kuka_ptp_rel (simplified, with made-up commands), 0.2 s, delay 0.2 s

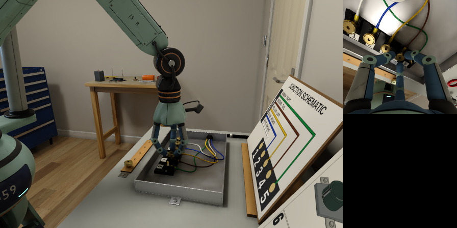R joints -23 35 100 -4 39 111, 463 201 46, 0 0 -100, 8 -100 0, 24, tips 0 -20 147, 17 10 146, -17 10 146. Torso joints 290. Base. Camera 622 -348 343, -26 91 -31, 96 26 -3

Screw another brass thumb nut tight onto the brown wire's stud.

PTP_REL {A1 -0.02, A2 -0.02, A3 0.02, A4 -0.04, A5 0.02, A6 -23.97}
GRIP(23.7)
